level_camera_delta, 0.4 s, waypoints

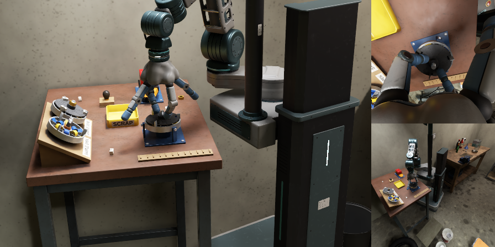R -90 629 1549, 0 100 0, 60 0 -80, 33, tips 0 -27 157, 124 0 138, 0 26 157, -124 0 138. Base. Camera 714, -1 40 92, 100 3 0

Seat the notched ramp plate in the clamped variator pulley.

R500500500500500500486t500506500i501500500m500492500r500500500
